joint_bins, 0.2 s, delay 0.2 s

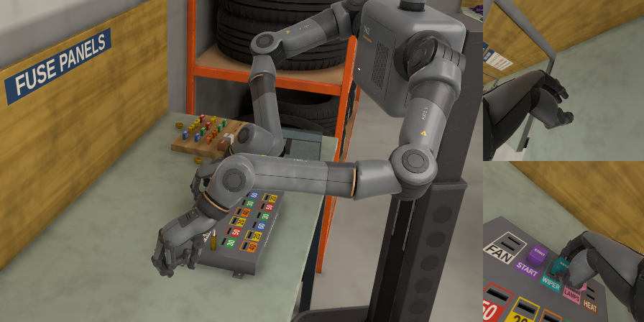R joints 68 18 -99 85 34 -80 125, 558 48 75, 3 0 -100, 90 -44 2, 23, tips 17 28 123, 25 68 124, 6 68 124, -14 43 56. L joints 27 52 -23 81 40 -58 29, 667 436 168, -1 1 -100, -98 -17 1, 30, tips 17 -24 124, 26 -70 125, 6 -70 124, -13 -40 67. Torso joints 802. Base. Camera 739 1327 872, -18 -87 -46, -98 18 5

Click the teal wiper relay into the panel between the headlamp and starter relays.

125 123 126 119 127 133 127 22 128 128 128 128 128 128 128 128 128 128 128 128 129 127 127 126 128 129 127 81 128 128 128 128 128 128 128 128 128 128 128 128 128 128 128 128
